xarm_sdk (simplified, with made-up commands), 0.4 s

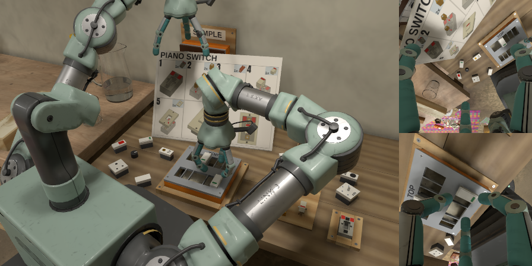R 393 -59 107, 0 0 -100, -98 -22 0, 47, tips 0 -32 147, 27 16 147, -27 16 147. L 549 169 341, 0 0 -100, 0 -100 0, 142, tips 0 82 147, 71 -41 147, -71 -41 147. Base. Camera -145 -449 707, 62 51 -59, 61 -79 -4
right.set_servo_cartesian([392.9, -59.1, 106.8, -179.9, 0.1, -77.3])
right.set_gripper_position(283)
right.move_thumb(0.0, -31.8, 146.8)
right.move_index(27.5, 15.7, 146.6)
right.move_middle(-27.2, 15.8, 146.6)
left.set_servo_cartesian([549.4, 168.6, 340.5, -180.0, 0.1, 0.0])
left.set_gripper_position(850)
left.move_thumb(0.0, 82.0, 146.6)
left.move_index(71.1, -41.0, 146.5)
left.move_middle(-71.1, -41.0, 146.5)
base.move(0.0, 0.0, 0.0)

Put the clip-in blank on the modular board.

right.set_servo_cartesian([398.6, -58.7, 119.6, -179.9, 0.1, -77.3])
right.set_gripper_position(336)
right.move_thumb(0.0, -35.6, 147.2)
right.move_index(31.3, 18.0, 146.6)
right.move_middle(-31.1, 18.3, 146.6)
left.set_servo_cartesian([549.1, 168.8, 340.5, -180.0, 0.2, 0.0])
base.move(-0.2, -0.1, 0.0)
